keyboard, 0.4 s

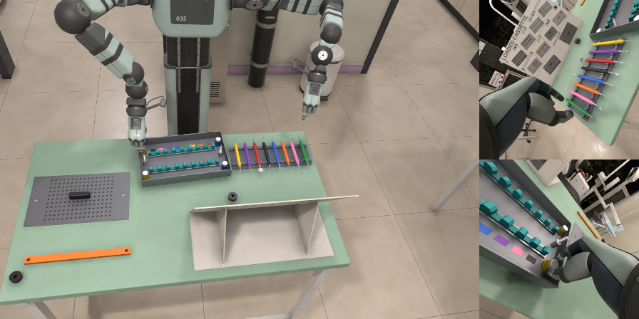R -228 1016 873, 0 100 0, 3 0 -100, 6, tips 13 26 105, 13 52 106, 6 38 55, -8 36 48. L 321 901 979, 2 100 -1, 19 1 98, 13, tips 13 -22 105, 13 -58 106, 6 -36 62, -8 -34 55. Base. Camera 1048, 8 77 64, 99 -11 0

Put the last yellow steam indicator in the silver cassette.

R> z2 thumb -1 -12 3 index -2 11 3 L> a21 f9 s15 e9 x3 thumb 0 -3 0 index 0 3 -1 middle 0 -1 0 ring 0 0 1
